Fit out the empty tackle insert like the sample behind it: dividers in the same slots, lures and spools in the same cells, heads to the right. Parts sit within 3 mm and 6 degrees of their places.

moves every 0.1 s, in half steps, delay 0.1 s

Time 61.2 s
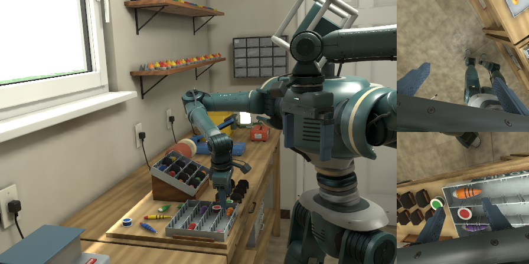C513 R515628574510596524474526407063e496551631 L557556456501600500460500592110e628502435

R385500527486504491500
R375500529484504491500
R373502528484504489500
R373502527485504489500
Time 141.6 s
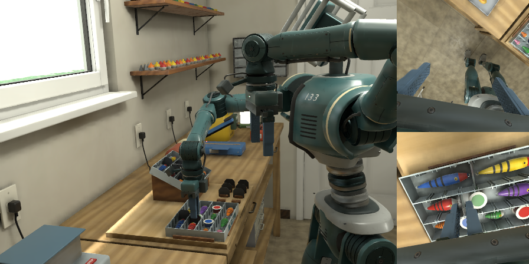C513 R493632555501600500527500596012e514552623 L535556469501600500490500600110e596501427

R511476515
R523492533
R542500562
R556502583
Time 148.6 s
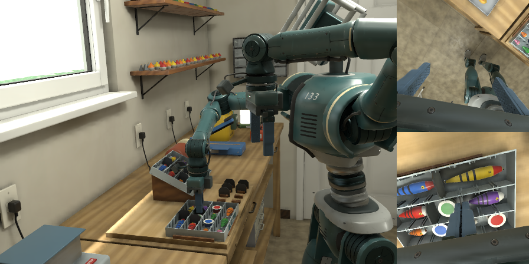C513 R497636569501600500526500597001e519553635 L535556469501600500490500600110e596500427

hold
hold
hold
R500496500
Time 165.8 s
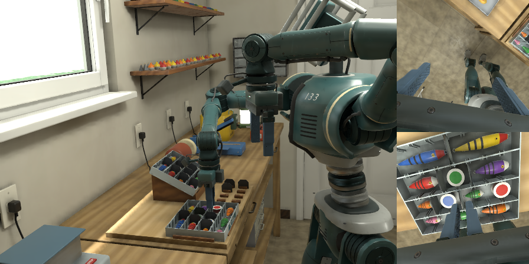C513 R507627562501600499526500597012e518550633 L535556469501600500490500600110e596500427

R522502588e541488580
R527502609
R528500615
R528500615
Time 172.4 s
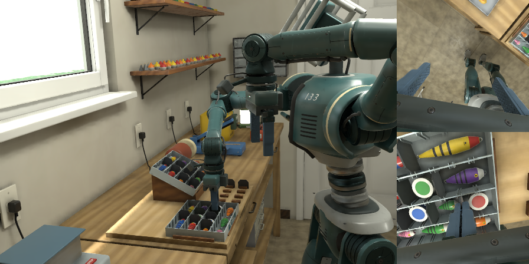C513 R510636572501600499527500596001e522553641 L535556469501600500490500600110e597500427

R500502500500500500511
hold
hold
hold
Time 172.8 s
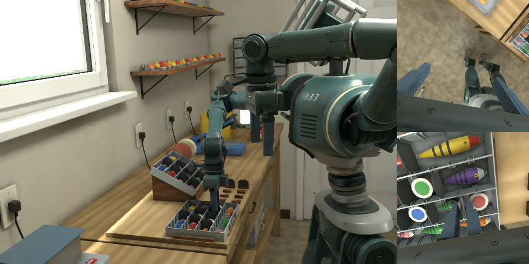C513 R510636572501600500527500596012e522553641 L535556469501600500490500600110e597500427

R500492500
R500478500
R498464501
R500460500
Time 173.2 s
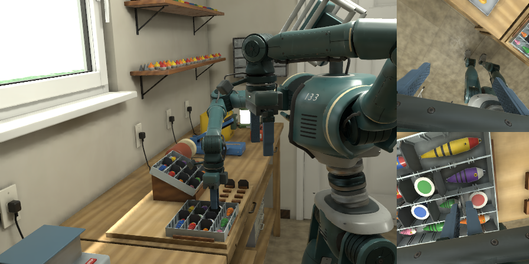C513 R510632573501600499527500596012e522551642 L535556469501600500490500600110e597500427

R505468509
R512484525
R523496553
R537500582
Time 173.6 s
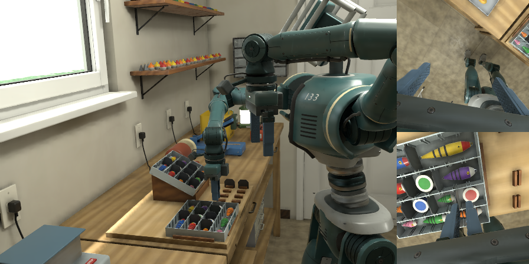C513 R513627578501600499527500596012e526549648 L535556469501600500490500600110e597500427

R548500602
R551502607
R550500609
R550500609502498499500
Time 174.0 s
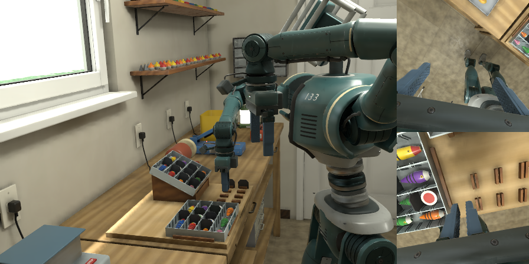C513 R523627601501600499527501596012e548549668 L535556469501600500490500600110e597500427

R550500609
R550500609
R550502605
R548508602
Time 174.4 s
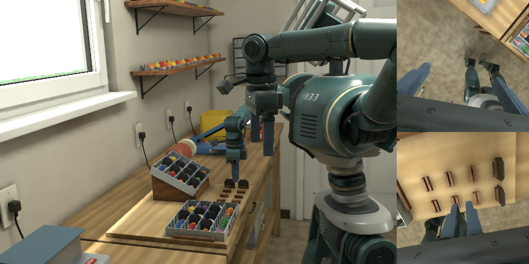C513 R534627623501600499526501597012e580551679 L535556469501600500490500600110e596500427

R537512582e611510502
R524514551
R511510524
R503506510
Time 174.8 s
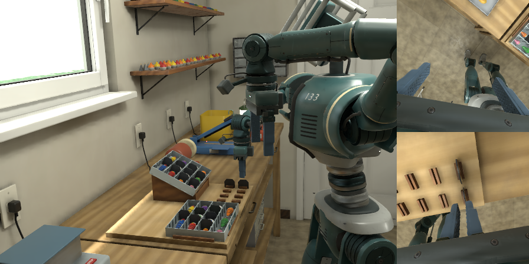C513 R540630636501600499526501597012e596552679 L535556469501600500490500600110e597500427

hold
hold
hold
R500508500
R500518500
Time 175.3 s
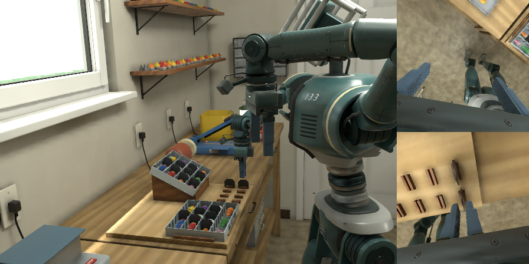C513 R540631636501600499526501597012e596552679 L535556469501600500490500600110e597500427

R502526499499502498500
R500526500
R500520500500500500500
R500512500
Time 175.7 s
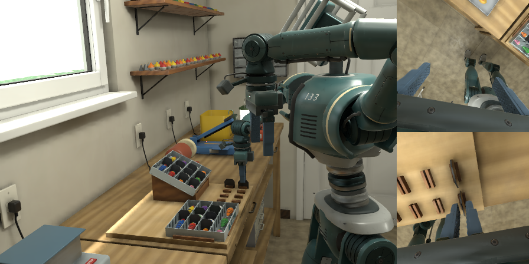C513 R540636636502600499527501596012e593551679 L535556469501600500490500600110e597500427

hold
R500500500500500500488
hold
hold
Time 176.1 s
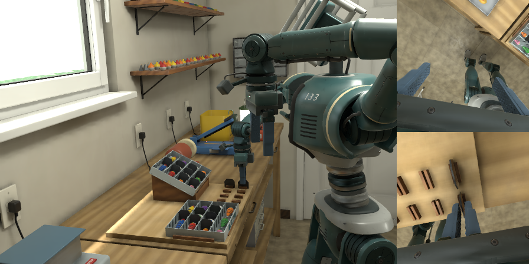C513 R540636636501600499527501596002e593551679 L535556469501600500490500600110e597500427

hold
R500498500
R500486500
R500468500
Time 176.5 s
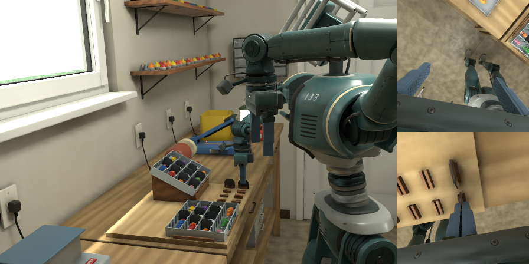C513 R540635636501600499527501596001e593551679 L535556469501600500490500600110e597500427

R499444498
R498428492e527508499
R491442468
R481468437
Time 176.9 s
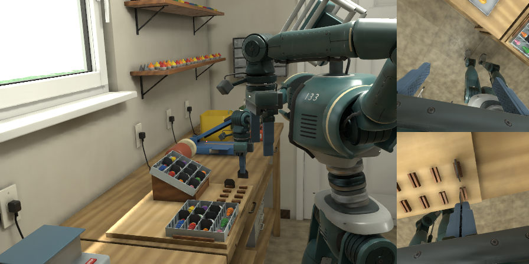C513 R539622631501600499527501596001e596552679 L535556469501600500490500600110e596500427

R472488406
R466496383
R464500375
R466502375e330480439
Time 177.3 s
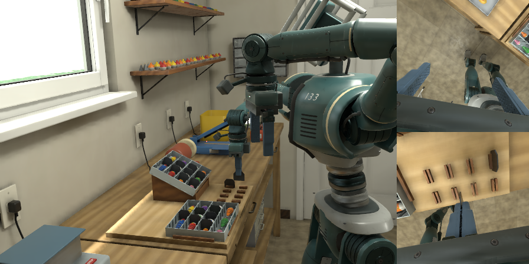C513 R532621610502600500526500596001e564549676 L535556469501600500490500600110e596500427

R466502375e338482417
R464500375e356486404
R464498371e374494394
R465500373e393500384
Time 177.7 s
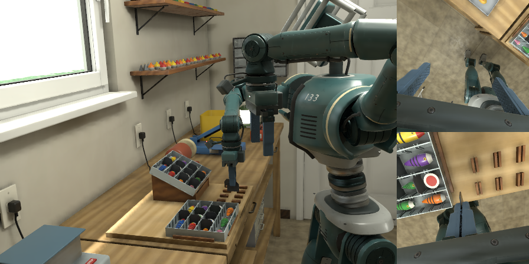C513 R524621580502600500527499596001e532546655 L535556469501600500490500600110e596500427

R464502375e413504382
R463500374e429508382
R466500375e443506378
R467500385
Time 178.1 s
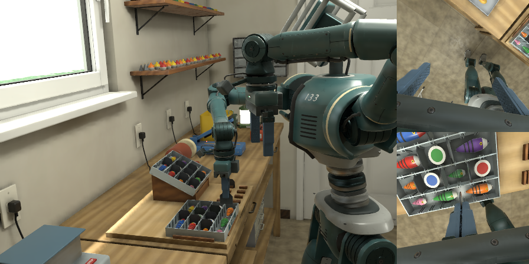C513 R517621557502600500527499596001e516547629 L535556469501600500490500600110e597500427

R472500410
R483506441
R489516472
R495528491
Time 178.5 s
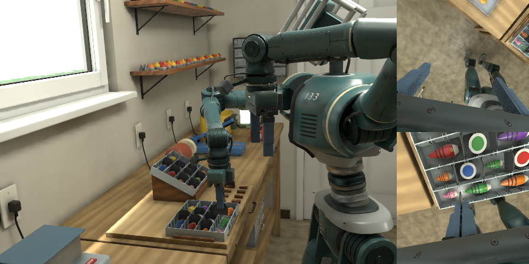C513 R513623542502600500527499596001e512549615 L535556469501600500490500600110e596500427

R498530501
R501522502
R500510500
hold
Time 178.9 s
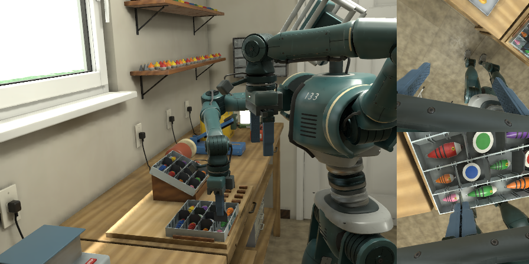C513 R513628542502600500527500596001e512552614 L535556469501600500490500600110e596500427

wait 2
R500502500
R498506501
R498510501
R500510500
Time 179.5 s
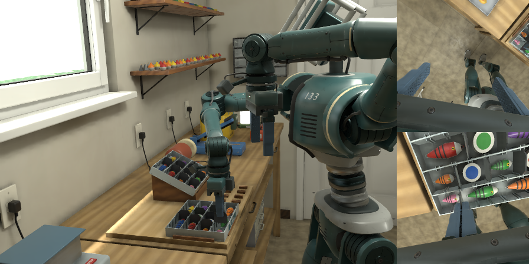C513 R513629543502600500527500596001e512552614 L535556469501600500490500600110e596500427

R500510500
R500510500
R500510500
R500510500
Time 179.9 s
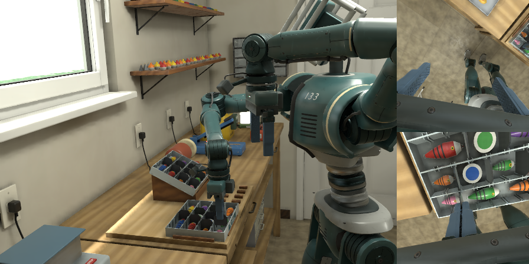C513 R513631543502600500527500596001e512553614 L535556469501600500490500600110e596500427

R500510500
R502510499
R502510499
R500510500
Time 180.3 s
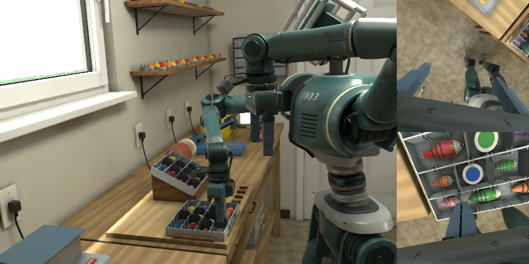C513 R513633543502600500527500596001e512555614 L535556469501600500490500600110e596500427

R500510500
R500510500
R500510500
R500510500
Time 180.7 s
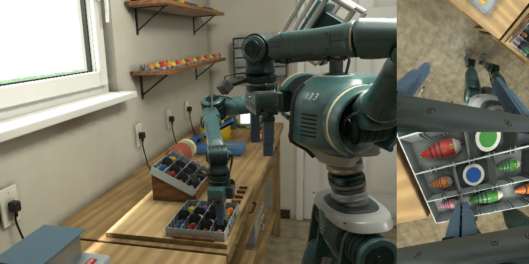C513 R513635542502600500527500596001e512556613 L535556469501600500490500600110e596500427

hold
R500500500
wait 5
R500500500500500500511
hold
